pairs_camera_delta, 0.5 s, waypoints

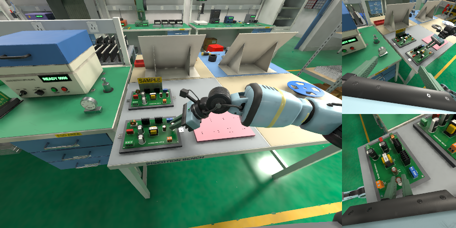R 8 46 483, -69 44 57, 14 -70 70, 15. L -423 -8 198, 44 -16 88, 81 50 -32, 110. Base. Head -3 45. Camera 421, 0 -70 -71

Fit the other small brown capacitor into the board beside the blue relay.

R: position x=+0 y=+5 z=+5 grip=-15 | base forward=+0 left=+0 turn_left=+0.0 | head pan=+0.2 tilt=+0.0
